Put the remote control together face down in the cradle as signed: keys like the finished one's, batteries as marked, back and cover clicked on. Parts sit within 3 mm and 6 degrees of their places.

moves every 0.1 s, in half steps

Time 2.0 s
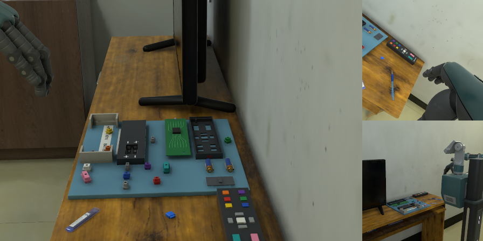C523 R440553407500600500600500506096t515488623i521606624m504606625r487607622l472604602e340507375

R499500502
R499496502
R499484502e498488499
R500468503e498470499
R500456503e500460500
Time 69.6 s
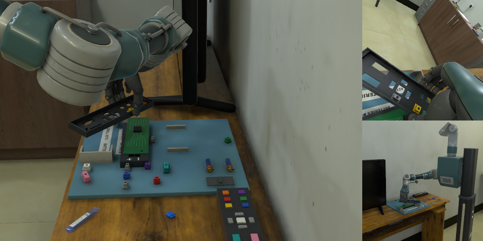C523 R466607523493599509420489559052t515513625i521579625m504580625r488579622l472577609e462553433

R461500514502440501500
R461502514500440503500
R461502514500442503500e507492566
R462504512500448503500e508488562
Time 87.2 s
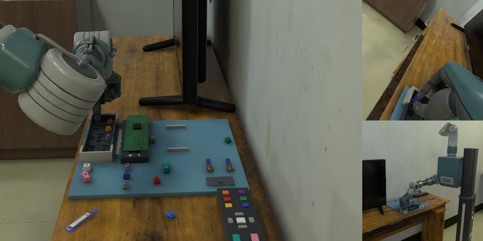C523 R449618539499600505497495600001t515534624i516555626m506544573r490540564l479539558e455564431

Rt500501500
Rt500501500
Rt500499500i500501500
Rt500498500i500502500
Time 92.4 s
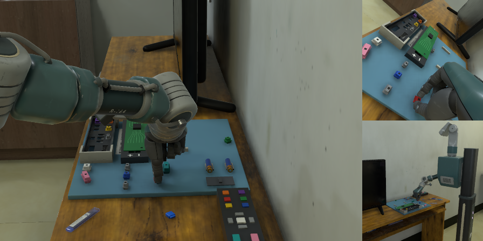C523 R486621471499600505491495599000t515535624i516556625m507544568r490541561l479540555e442544389

R496486502t500502499i500498499
R496468502t500502500m500500501r500500501l500500501
R492456514t500503499m500500502
R483460535t501505499i501497499m500500501
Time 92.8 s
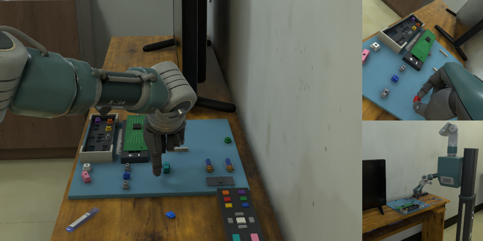C523 R486616472499600505491495599000t515535624i516556625m507544569r490541561l478540556e441542388

R469472561500502500500i501496499m500500499r500500499l501500499
R460484582502504501500e523504523
R455492593502504501500
R451496598500504500500m500500499
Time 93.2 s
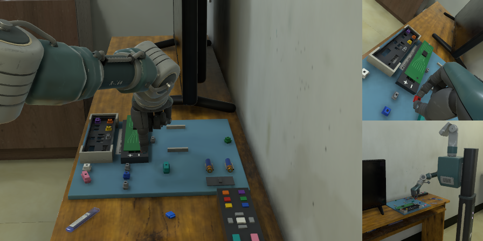C523 R479612487499600506493494600000t516536624i516556625m507544568r490541561l479540555e446542392

R451498598500506500500
R451498598500506500500t500503499i500497499
R452498596500506500500m500500501
R452498596t500502499l500500501
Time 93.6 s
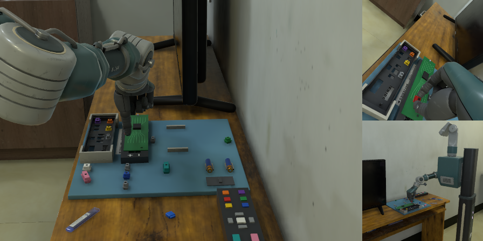C523 R469612507499600505497495600000t516536624i516556625m507544568r490541561l479540555e452548404

R452500596501504498500r500500501
R452500593501506498500t501504499
R456502584t501505499i501496499r500501500e516530567
R464504572502504501500m500500499l501500499e513524562
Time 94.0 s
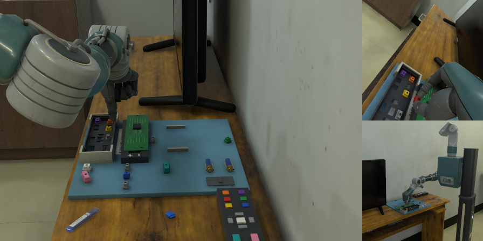C523 R459612526500600506500494600000t516536624i516556625m507544569r490541561l478540556e456555418

R476512552r500500499
R485518529500502500500r500500499
R492518511t500503499i500496499
Rt500502499i500497499
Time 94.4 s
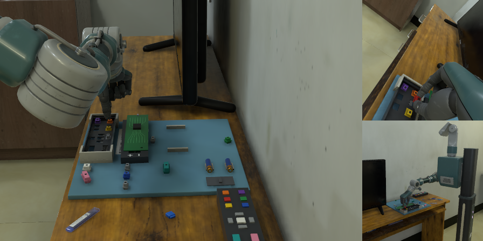C523 R456615533500600506501494600000t516536624i516557626m507544568r490541560l479540555e456559425

Ri500498499m500500501r500500501l500500501
Rt500502500m500500502
Rt500504499i500497499
R499502502498498499500t501505499i501496499
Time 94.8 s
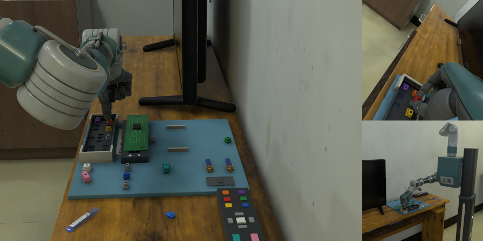C523 R456615533500600506501494600000t516535624i516557625m507544569r490541561l479540556e456559425

R500508503497494498500m500500499r500500499l500500499
R499514504498492496500
R498516503m500500498
R497512500
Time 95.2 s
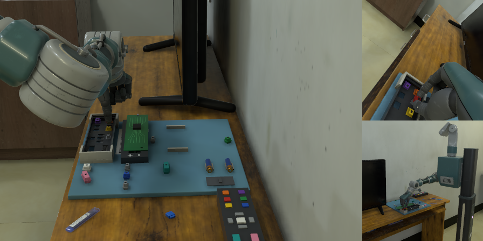C523 R456618534501600505497495600000t516536624i517557626m507544568r490541560l478540555e457559427

R500506500t500503499i500496499
Ri500497499
Rt500502499m500500501
Ri500498499r500500501l501500501
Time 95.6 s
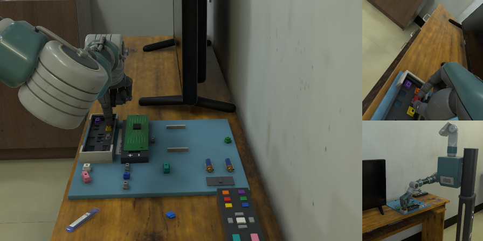C523 R457619534501600505497495600000t516536624i516557625m507544568r490541560l478540555e456560427

Rt500501500i500499500
R497500500t500501500i500500501m500500499r500500499l500500499
Rt500499500i500501500r500500499l500500499
Rt500498500i500501500
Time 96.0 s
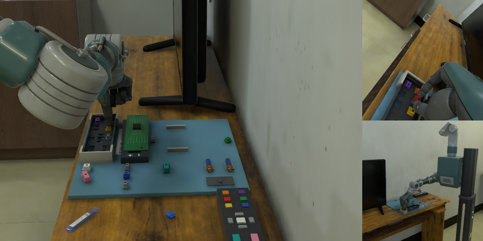C523 R457619534501600505497495600001t516535624i516558626m507544568r490541560l478540554e456560427

Rt500497500i500502499
Rt500497500i500503500
hold
hold
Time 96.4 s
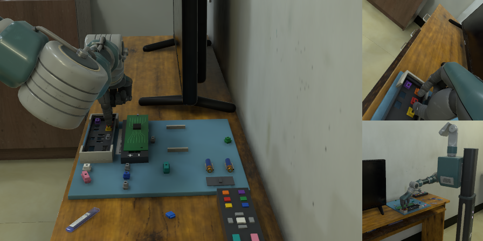C523 R456619534501600505497495600004t516533624i516560626m507544567r490541560l478540554e456560427

R497486500t500498500
R497464500
R512452496500506500500i499502500m500500502r500500502l500500502
R533456491500516500500t500500501m500499503r500499503l500499502
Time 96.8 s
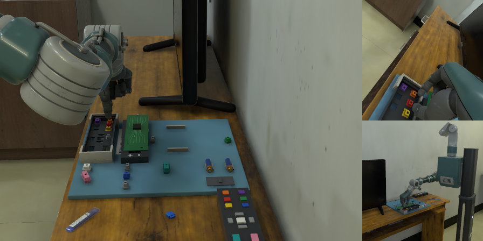C523 R457613533501600505498495600006t515531624i516561626m507544568r490541561l478540555e457557426

R560470484499530502500m499499505l501499503
R581484478500540500500r500499503l501499503
R593494472500544500500l500500502
R595498472500546500500m500501502r500500502l500500502
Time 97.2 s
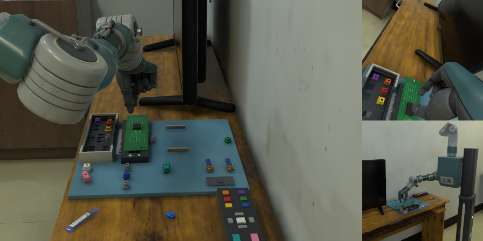C523 R473609529502600504524495597006t515531625i515562626m506543573r490540565l479539558e457556422

R597498473500548500500
R596500474501548498500e500498500
R596500474501546498500
R596498474501546498500
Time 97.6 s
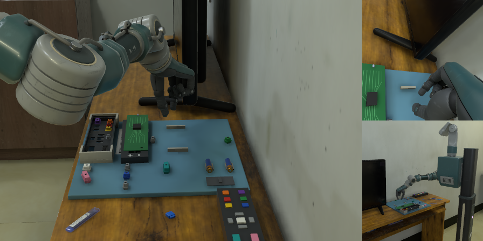C523 R494609523503600504555495583007t515531625i515562626m506544574r490540566l479539560e457556421

R594500473500546500500
R594500473500546500500
R589506474501544498500
R579514477500540497500
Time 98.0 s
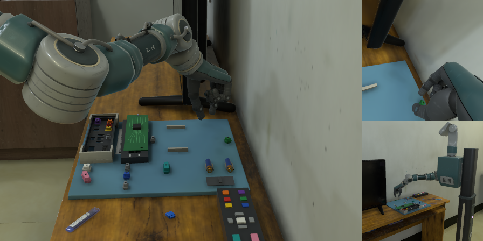C523 R514609518504600503579495561007t515531625i515562626m506544574r490540566l479539560e458557426

R560524484500532497500
R537532492498520499500
R515528496
R503514500
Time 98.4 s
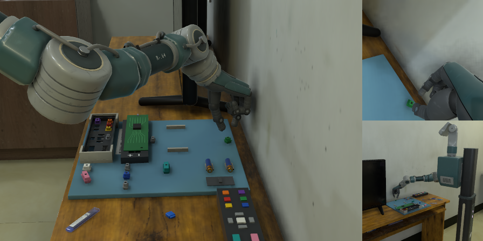C523 R523615515505600502588495548007t515531625i515562626m506544574r490540566l479539560e458559431

R497502500501500498500
hold
hold
R499514502
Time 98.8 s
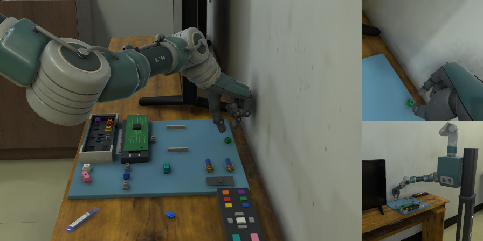C523 R523616515506600502588494548007t515531625i515562626m506544574r490540566l479539560e457560430

R497530500
R496534502e497508508
R496526502
hold
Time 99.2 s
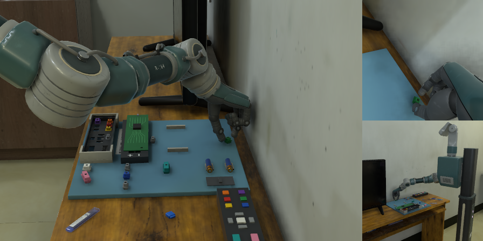C523 R523621515506600502588494548007t515531625i515562626m506544574r490540566l479539560e457561432

R497506500
hold
hold
R497498500t500504500i501496500
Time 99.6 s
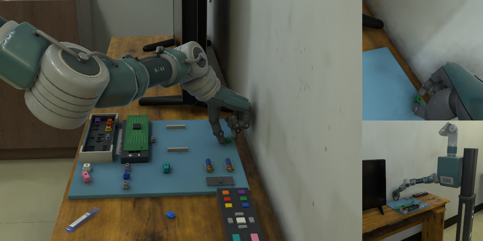C523 R523622515506600502588494548007t515531625i515562626m506544574r490540566l479539560e456562432

Rt500505499i501495499
Rt500507498i501493498m500500497r500501498l500500498
Rt500502499i500498499m500499500r500500501l501500500
Rt500504499i500496499m500499499r500500499l500500499
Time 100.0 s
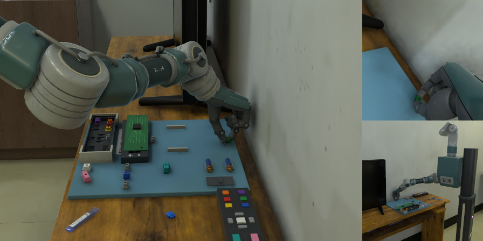C523 R523622515506600502588494548000t515536624i516558625m506544573r490540565l479539559e456562432

Rm500500498r500500498l500501498
Rm500500497l500500497
R497494500m500500497r500500497l501500497
R497488500m500500497l500501498
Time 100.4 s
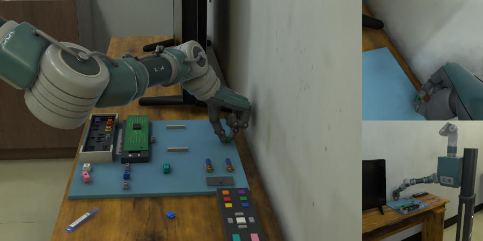C523 R523622515506600502588494548000t515536624i516557625m506544570r491540562l479539556e456562432

Rm500500497r499501498
R499494502
hold
hold
R497480500
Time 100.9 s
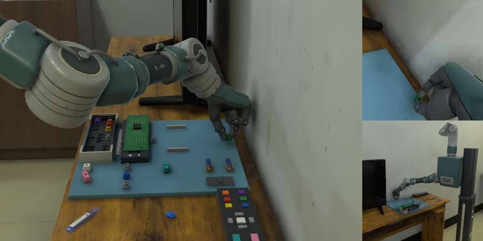C523 R523621515506600502588494548000t515536624i516557625m506544568r490541561l478541555e457561431

R494462501
R479456505500492500500
R458468512500484500500
R435478516500474500500
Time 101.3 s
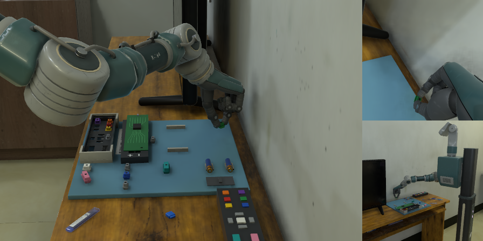C523 R518613516505600503584494554000t515536624i516557625m506544568r490541561l478541555e457559428

R420488520500468500500
R414496523500464500500e495494472
R411500523499464502500
R414498523499464502500
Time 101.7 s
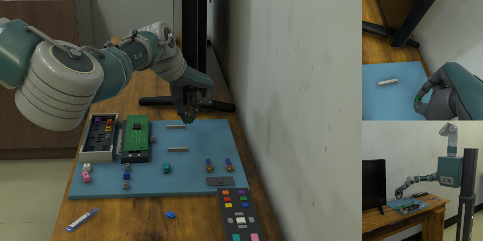C523 R500612520504600504567494574000t515536624i516557625m506544568r490541561l478541555e456558422

R412498524500464500500
R412500521500464500500
R412500521500466500500
R414500523502466501500
